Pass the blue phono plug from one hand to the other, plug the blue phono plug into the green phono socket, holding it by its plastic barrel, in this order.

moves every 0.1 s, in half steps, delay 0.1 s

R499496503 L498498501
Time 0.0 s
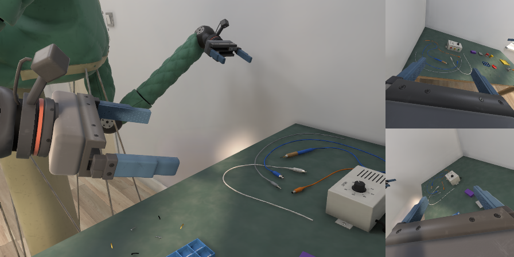C522 R489543343585533541536521409110e338562378 L540551522548531418416489447110e413604541

R505502513504498500500 L501504487503500501500
R518512527510498502500 L502516464510502502500
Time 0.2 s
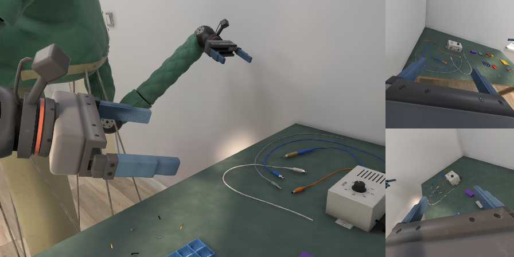C522 R490543343585533541536521409110e338562378 L540551522548531418416489447110e413604541

R533524543518496506500 L507528439516502506500e506502524
R545530555523494508500 L509536423521502509500e510504539
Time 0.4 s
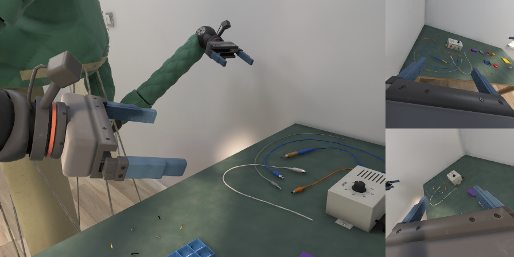C522 R492545346584532543536525410110e339563378 L540553517547535419416490447110e413604541

R553536565527492508500 L511542413524502510500e517500521
R554536567529492507460 L510542409524502510500e523496488
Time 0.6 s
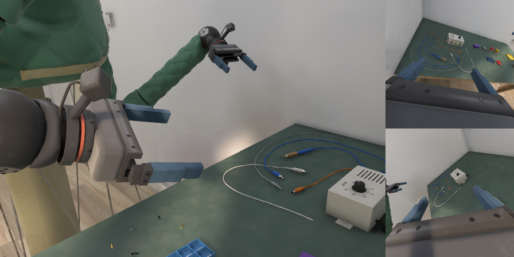C522 R497549352582531548538535414110e341564377 L542558508545543422416491447110e413604545

R552538567529492507460 L511542407524502510500
R554538568529492507460 L509542403524502512460
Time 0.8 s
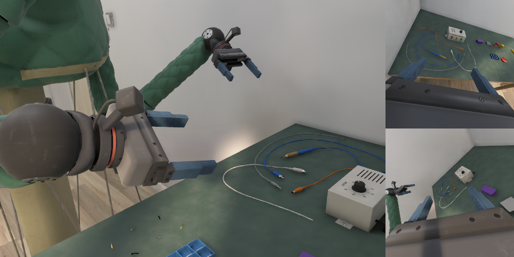C522 R503553359579528554539545419078e345566376 L544562499542551425416492447110e415604545

R554538568529494507460 L510542405524502512460e542494491
R555536570529494507475 L511544407525502509460e548492495
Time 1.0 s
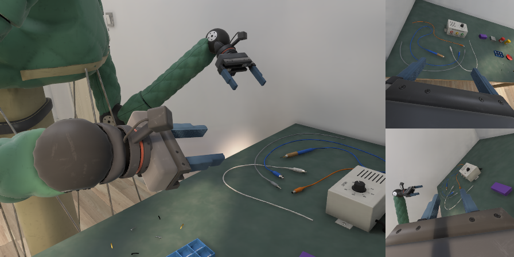C522 R509557366577524559540554426039e349569376 L545567488539559430416493447110e419603541

R553538571528492510500 L511544411525504509460e556490505
R554536568528492510500 L511544411524504510460e563488500
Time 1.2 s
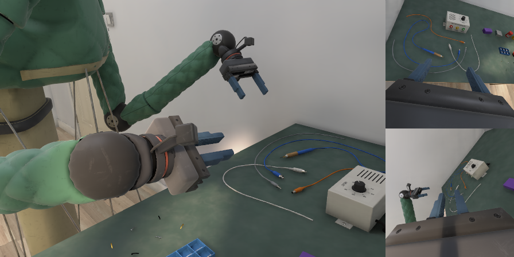C522 R514561373575520563539562433024e354573376 L547572479537567435415495447074e423602542

R554538568530492509500 L510546409524502512460e573486509
R553538565529492507500 L510550414524502510460e576482510
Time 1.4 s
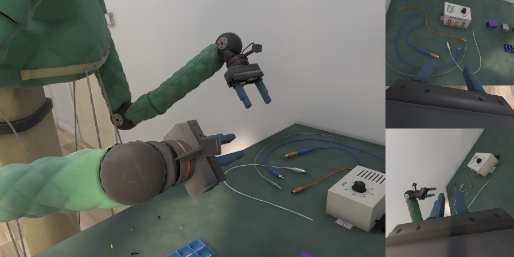C522 R520566381573517567539571441024e359576376 L549577469533573441415496448057e429601542

R554536567529492507500 L509554416524502510500e581478512
R554536568529492507500 L509560418524502510500e585474506
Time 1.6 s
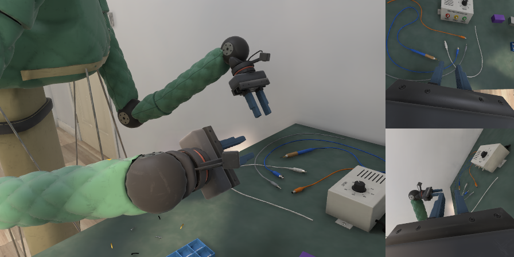C522 R526570387570511570538578450024e365579378 L550583460530580447415497448029e436600544

R554536567527494508500 L509564423524502510500e579472491
R553534565527494508500 L508568425524504510500e576470484
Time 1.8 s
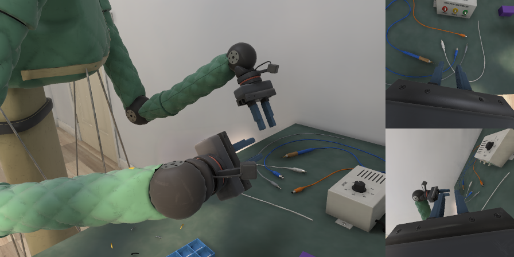C522 R532574394568506573537584459024e370583380 L552589452526585454415498448029e444598545

R548530558525494509500 L505566435522504510500e565472475
R540526550523494508500 L505560444519502509500e562472477
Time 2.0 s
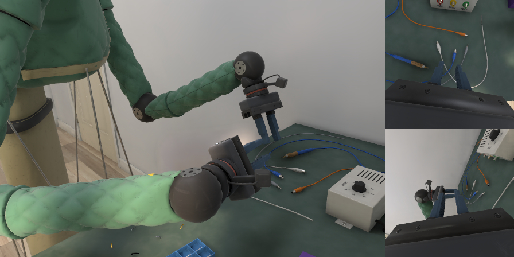C522 R537578401566501575535588468024e376587384 L553597444522589461414499449029e451595544

R531518539517496504500 L502544458516502506500e544476475
R520512528512496502500 L501530471510502504500e539478484
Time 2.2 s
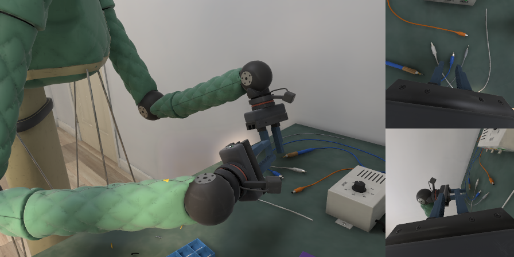C522 R541581405565497576533591476024e381590386 L554603438519593467414500449029e457592542

R510506520505498502500 L499516483505500502500e530484494
R503500507 L498506494503500501500
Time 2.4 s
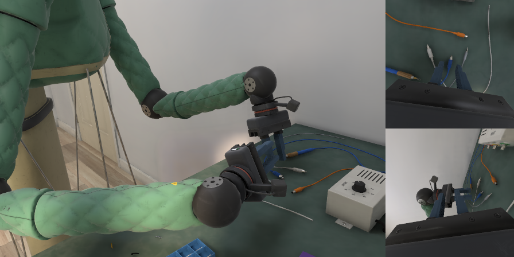C522 R543582408564494577533592480024e384592389 L554606436517594470413500450029e461590540

R499498503500500500500 L498498501
hold
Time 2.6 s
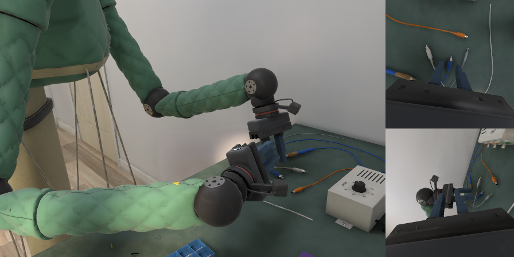C522 R544582409564495577532593480024e384592389 L554607435517594471413500450029e463589541

hold
hold
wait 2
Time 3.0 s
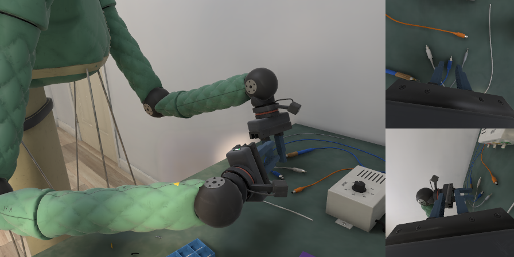C522 R544582408564494577532593480024e385592389 L554607435517594471413500450029e463589541

R494494502 L494494502
hold
R496494502
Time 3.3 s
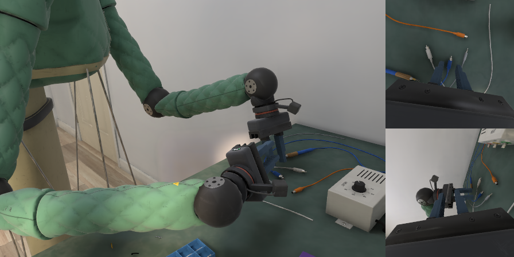C522 R543582409564494577532593480024e384592389 L554606435517594471413500450029e463589541

L499496503
hold
L500500500
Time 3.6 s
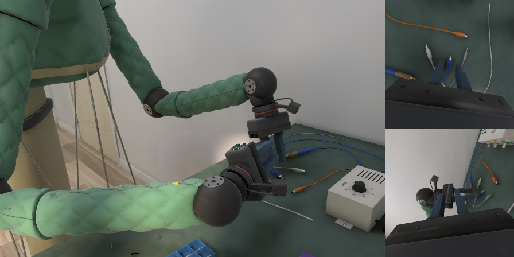C522 R543582409564494577532593480024e384592389 L554606435517594471413500450029e463589541

L501512493
L503522486
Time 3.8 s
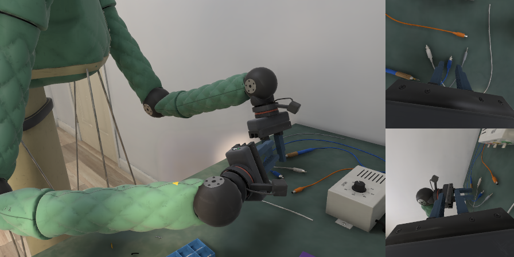C522 R543582408564494577532593480024e384592389 L554607435517594471413500450029e463589541

L503528486
L504526490
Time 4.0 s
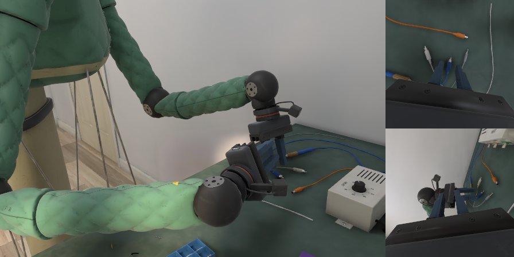C522 R543582409564494577532593480024e384592389 L555609434517594471413500450029e463589540

L502520495
L501512497
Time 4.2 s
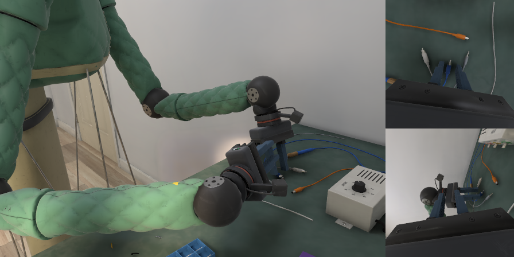C522 R543582408564494577532593480024e384592389 L555612433517594471413500450029e462589538

L499504498
hold
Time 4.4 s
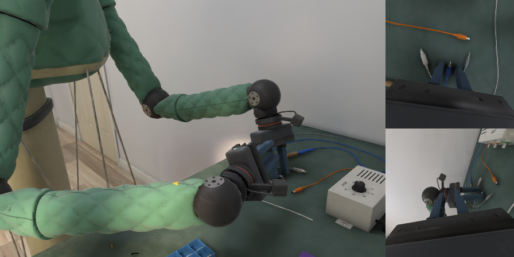C522 R543582408564494577532593480024e384592389 L556614432517594471413500450029e462589538

L498496501
L498498501499500498480
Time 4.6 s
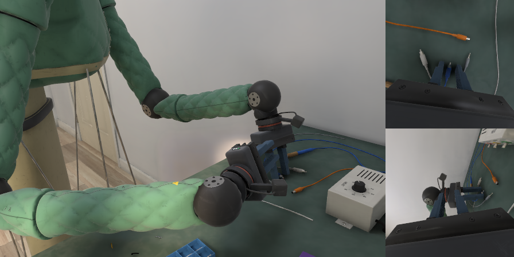C522 R543582409564494577532593480024e384592389 L556614432517594471413500450029e462589538

hold
hold
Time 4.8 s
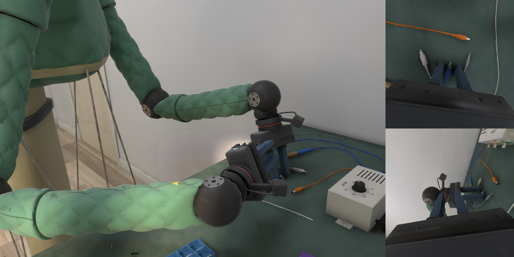C522 R543582408564494577532593480024e384592389 L556614432517594471413500450020e462589538

L499496503498500501497
Le511494500
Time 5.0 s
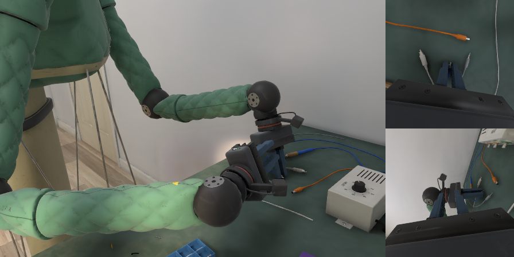C522 R543582408564494577532593480024e384592389 L556614432517594471413501450010e462589538

L497496503500500500500
hold
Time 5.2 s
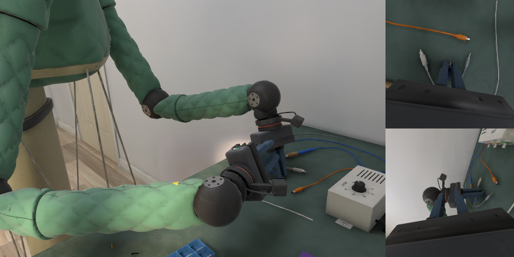C522 R543582408564494577532593480024e384592389 L556614432517594470413500450010e462589538

hold
L498496501
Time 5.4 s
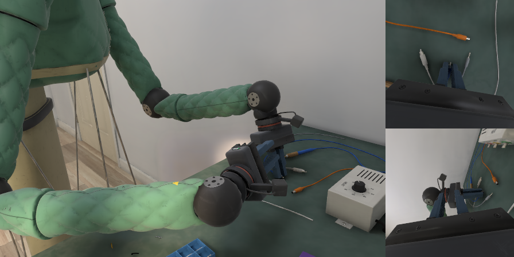C522 R543582409564494577532593480024e384592389 L556614432517594470413500450010e462589539

L498494501498500501500
L497482499493500505500
L497472499488498507500e513494505
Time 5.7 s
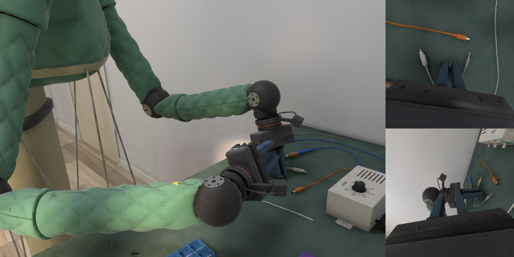C522 R543582408564494577532593480024e384592389 L556614432517594470413500450010e462589539

L497470497479496513500e507498506
L495474498471496519500e496502502
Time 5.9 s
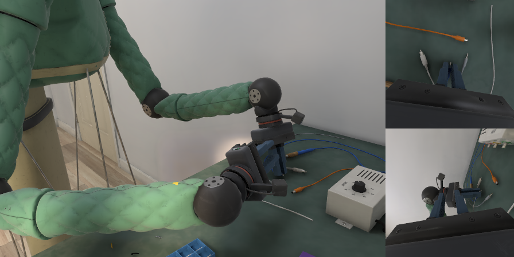C522 R543582408564494577532593480024e384592389 L555612431515593466414495450010e463589539

L493476494467496520500e492504501
L495474493467496520500e492504501
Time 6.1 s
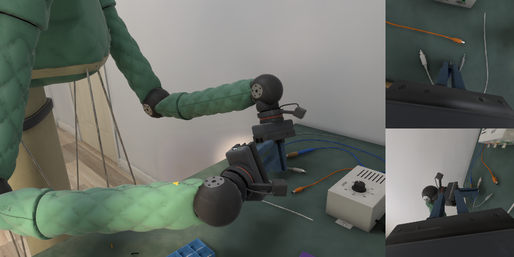C522 R543582409564494577532593480024e384592389 L555609431510590458415485449010e462590540

L495474493467496520500e490506496
L495474493465496521500e491504499
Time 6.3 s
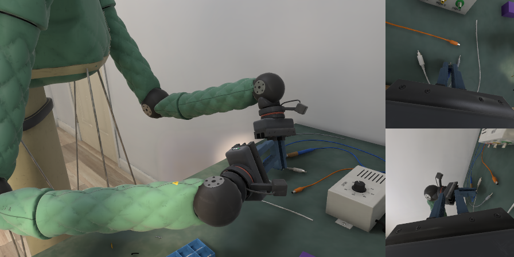C522 R543582409564494577532593480024e384592389 L555607430505585448417474450010e461590541

L495474493465494521500e492502501
L495474493467494520500e495502504
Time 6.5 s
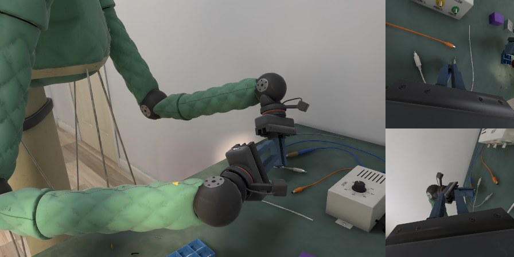C522 R543582408564494577532593480024e384592389 L554605429500578438420462453010e459591541

L497472493467496520500e495504498
R497496503 L497472493467496520500e497502499
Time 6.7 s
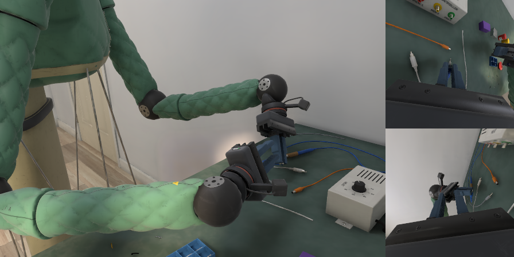C522 R543582408564494577532593480024e384591389 L554602428496570429424451456010e458592542

R501498508 L499472492465494521500e494502496
R504500516 L497472493467494520500e496500502
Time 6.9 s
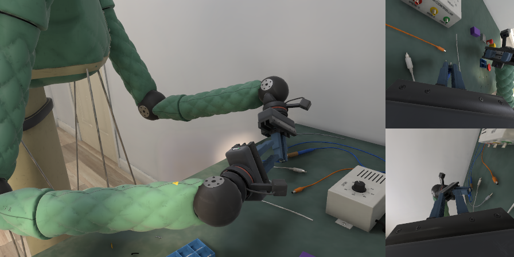C522 R543582409564494577532593480024e384592389 L554600428492561421429441462010e457592542

R507502521 L498472494467496520500e500500504
R507502523 L500470496467496520500e498502496
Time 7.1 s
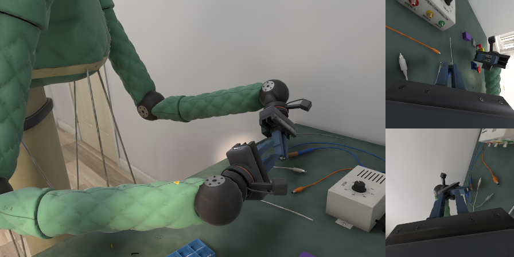C522 R544582410564494577532593480024e385592389 L554597427490550414434432468010e456593542

R508504525 L501472493465496521500e496502495
R508504525 L501470493465496521500e500500500
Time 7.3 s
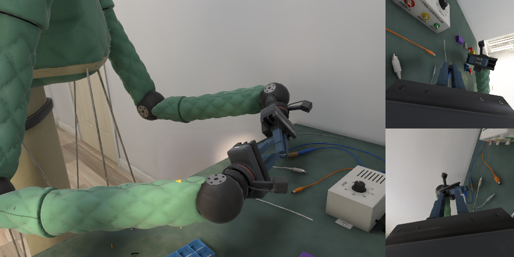C522 R545583412564494577532593480024e385592390 L555595426488540409439425475010e456593543

R507502523 L501470493467494520500e504498505
R507502521 L502472495467494520500e503498503
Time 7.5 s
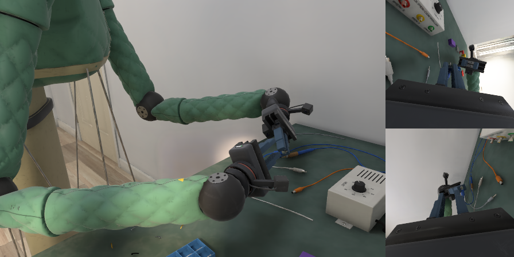C522 R546584414564494577532593480024e386593391 L555592425487527405445418484010e455593543

R506500519 L504474494467496520500e504498498
R505500517 L506472493467496520500e504498494
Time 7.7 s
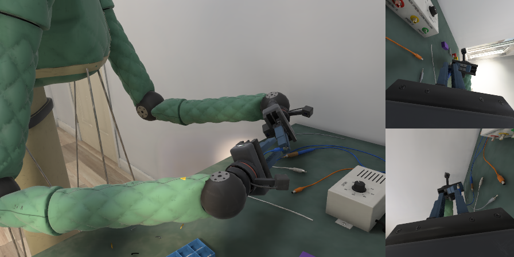C522 R547584417564494577532593480024e387594392 L555589424488515402451413492010e455593544

R504500516 L506472493467494520500e502498490
R504500514 L504474494469494519500e501498491
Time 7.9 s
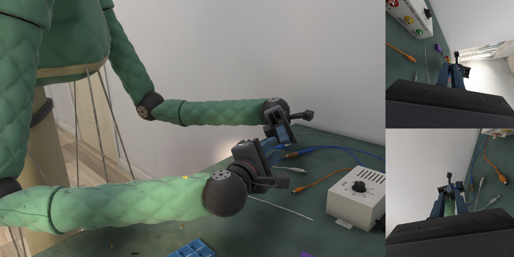C522 R547584418564494577532593480024e387594393 L556587423488503401457410502010e455593544

R502500510 L502480495474496515500e503498492
R501500508 L501484497481498512500e503498486
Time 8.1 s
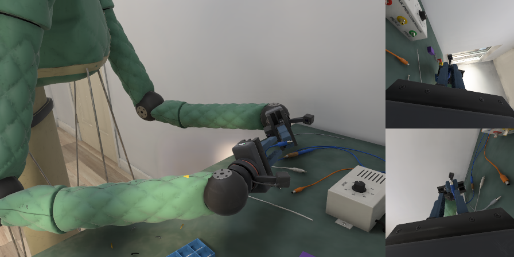C522 R548585420564494577532593480024e388594393 L557584423491491401464408512010e454593544

L500490500490498506500e501498487
hold
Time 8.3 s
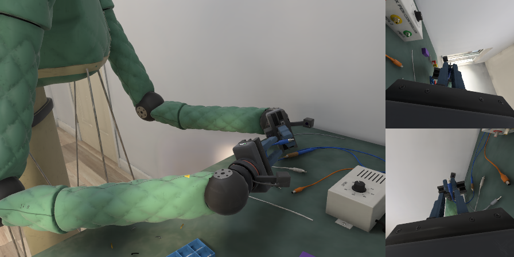C522 R548585420564494577532593480024e388595394 L557583422492483402468407518010e454594543

hold
R509498516501500502500
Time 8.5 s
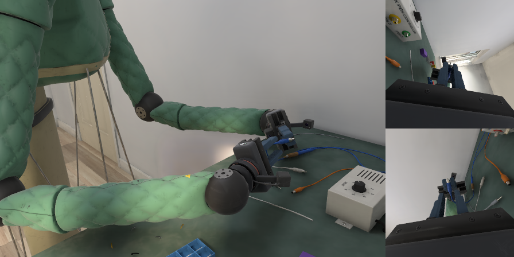C522 R549585420564494577532593480024e388595394 L557583422493482402468407520010e454594542

R519500531
R522500532
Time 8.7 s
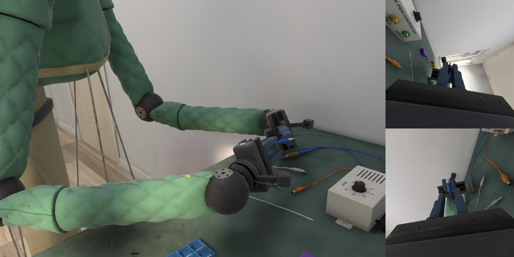C522 R549585421564495577532593480024e389595394 L557583422493482402468407520010e454594542

R516498524
R507496512
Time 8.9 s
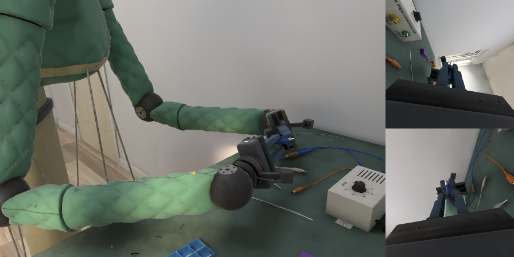C522 R552586425564495577531593481024e391596395 L557583422493482402468407520010e454594542

hold
hold
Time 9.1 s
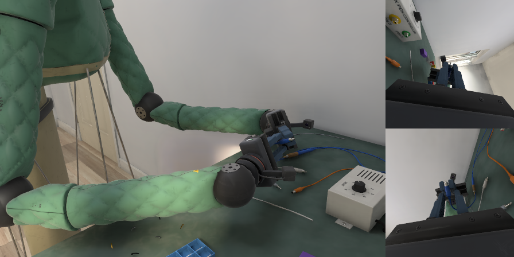C522 R553586426564495577531593480024e392596395 L558583422493482402468407520010e454594542

R498498501500500500476
hold
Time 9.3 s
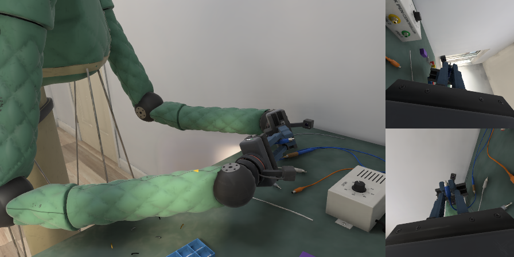C522 R553586426564495577531593480024e392596395 L557583422493482402468407520010e454594542

hold
R498498501
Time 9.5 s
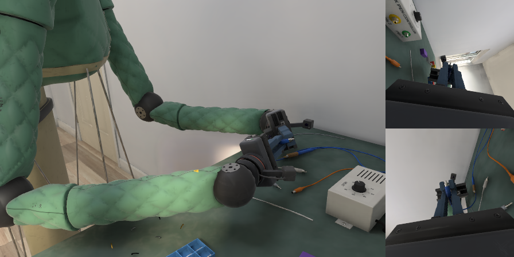C522 R553585426564494577531593481010e392596395 L557583422493482402468407519010e454594542

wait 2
L498494501498500501516
hold
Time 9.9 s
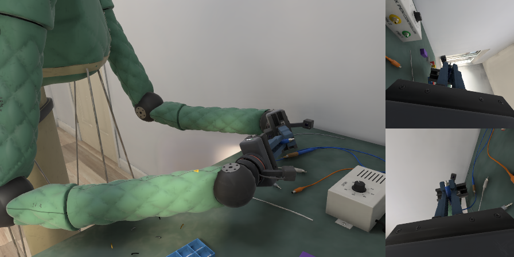C522 R553585426564494577532593481009e392596395 L557583422493482402468407519010e454594542

hold
hold
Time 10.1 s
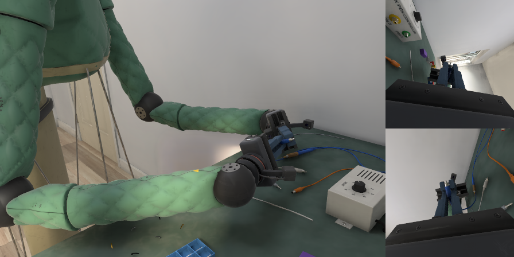C522 R553585426564494577532593481009e392596395 L558583422493482402468407520010e454594542

hold
hold
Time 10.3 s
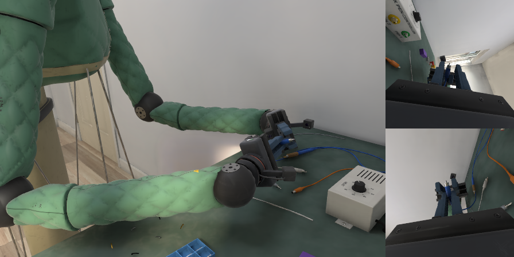C522 R553586426564495577531593481009e392596395 L558583422493481402468407520026e454594542

L504498514
L515500535
R502500499495502504500 L526502548503502497500
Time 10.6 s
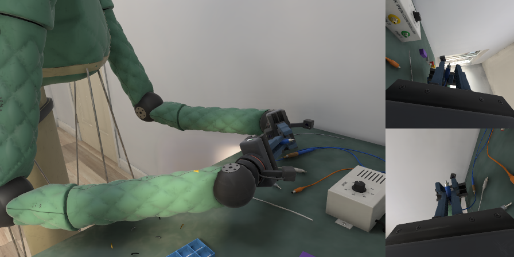C522 R553586426564495577531593481009e392596395 L558583423493481402468407520026e454594542

R507506497486508514500 L532502545509504490500
R512512493481514521500e501480445 L536504535515506483500
